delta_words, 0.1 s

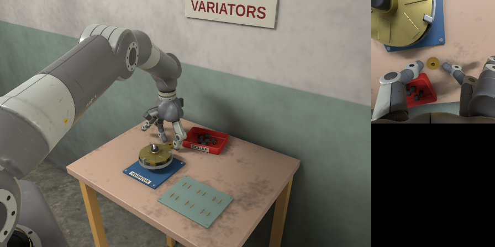R -74 634 971, 0 100 0, -65 0 76, 46, tips 0 -36 176, 30 124 158, 0 33 178, -30 125 157. Camera 665, -1 50 87, 100 3 0

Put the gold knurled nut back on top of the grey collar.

R down 7 tipaway 0 close 15t500511500i500501499m500489500r500501500
